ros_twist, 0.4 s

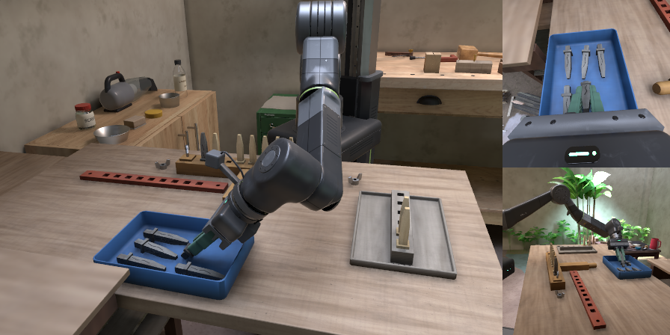R 759 201 41, 28 -65 -71, -92 -40 0, 13. Base. Camera 1161 692 469, -68 -61 -41, -65 76 -4

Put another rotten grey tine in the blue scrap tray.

twist: {linear: {x: 0.000, y: 0.000, z: 0.000}, angular: {x: 0.00, y: 0.00, z: 0.00}}
gripper: {position: 0.024}
cmd_vel: {linear: {x: 0.000, y: 0.000}, angular: {z: 0.000}}
